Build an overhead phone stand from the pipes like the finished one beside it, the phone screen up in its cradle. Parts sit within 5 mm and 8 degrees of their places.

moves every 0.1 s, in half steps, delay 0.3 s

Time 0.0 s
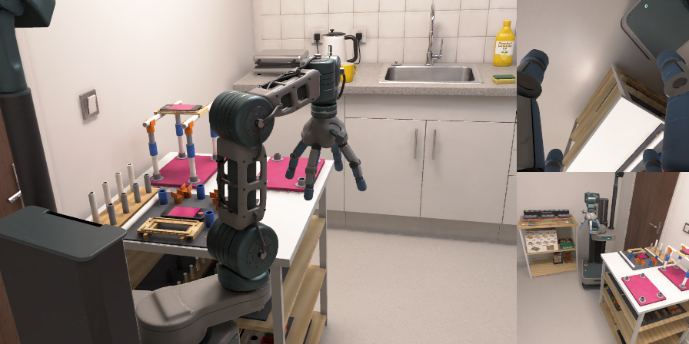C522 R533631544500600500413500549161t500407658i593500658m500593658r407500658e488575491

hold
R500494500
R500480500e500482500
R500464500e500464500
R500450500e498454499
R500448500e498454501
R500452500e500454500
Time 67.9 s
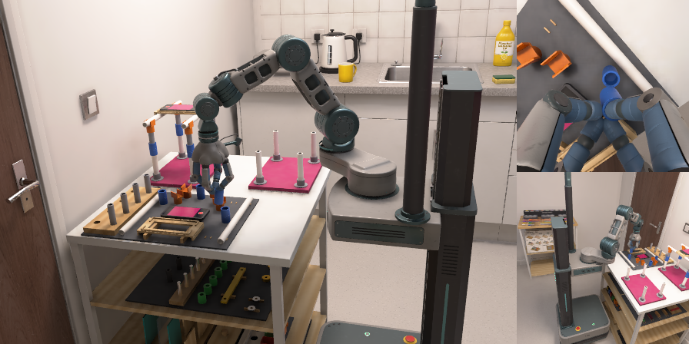C522 R460665625500600500474500403005t500488653i515500653m500511652r490500652e524569637

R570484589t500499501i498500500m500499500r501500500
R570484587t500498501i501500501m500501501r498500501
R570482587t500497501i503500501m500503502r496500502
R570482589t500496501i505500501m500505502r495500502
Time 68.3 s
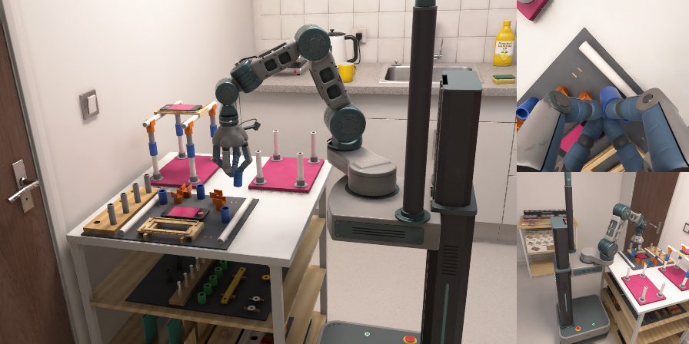C522 R475661643500600500474499403006t500487654i516500654m500512653r490500653e540564646

R570484589t500498501i503500501m500504502
R568484586501502498500t500496502i502500503m500506503r493500503e561500520
R568484586
R570484587
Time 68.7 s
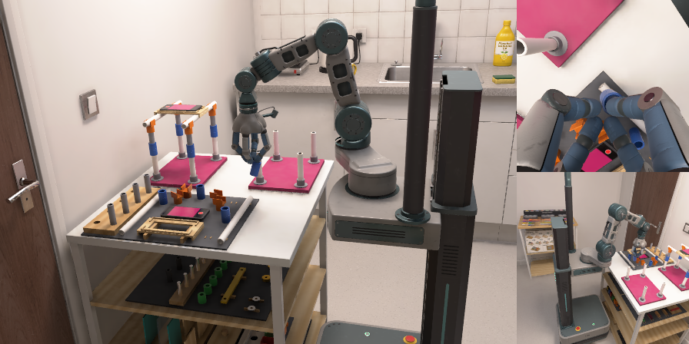C522 R489657662500600500474499403014t500483656i520500655m500516655r485500655e554562651

R568484588
R568484588t500499500
R570484589
R570484587
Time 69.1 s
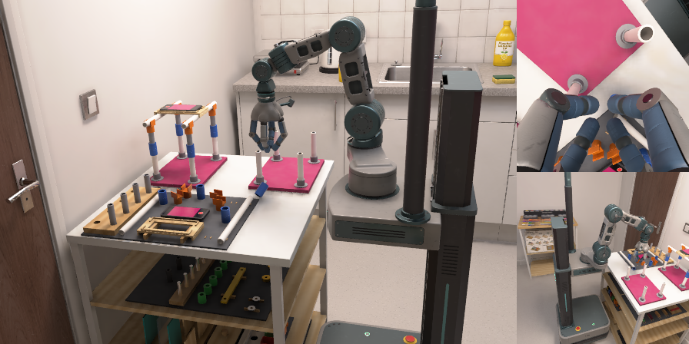C522 R504654681500600499473499404021t500480657i521500658m500520657r480500657e565562654

R570484587
R568484588
R568484588
R570484587
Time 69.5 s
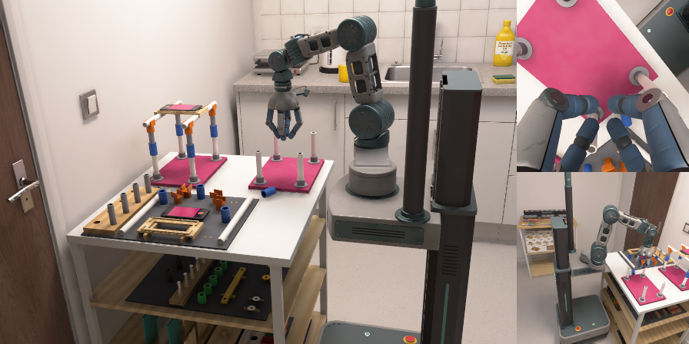C522 R519650700500600499473499404022t500479657i521500658m500520657r480500657e572562657

R569484584
R564486581
R554488570
R540492552
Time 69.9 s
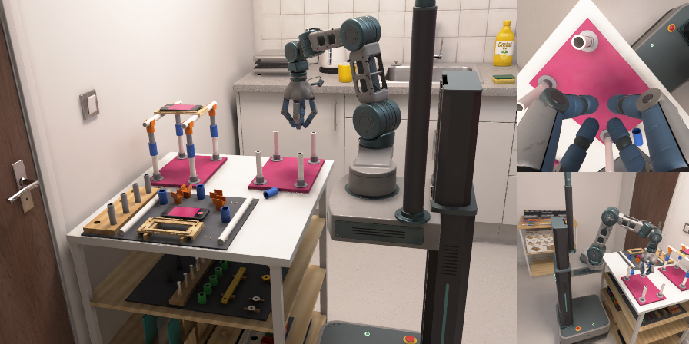C522 R534647719500600499473499404022t500479657i521500658m500520657r480500657e575563663

R523494529
R510498511
R501498502
hold
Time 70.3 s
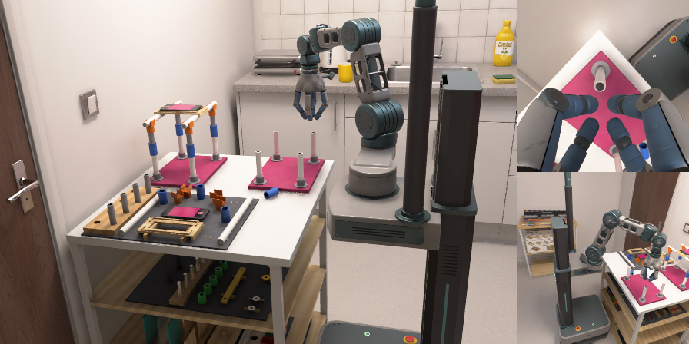C522 R542645730500600499473499404022t500479657i521500658m500520657r480500657e576565669

hold
hold
R494500490503504497500t500495500i505500500m500505500r495500500
R487502480505510495500t500483500i517500500m500517500r483500500
R476502467508518492500t500478500i522500500m500522500r478500500
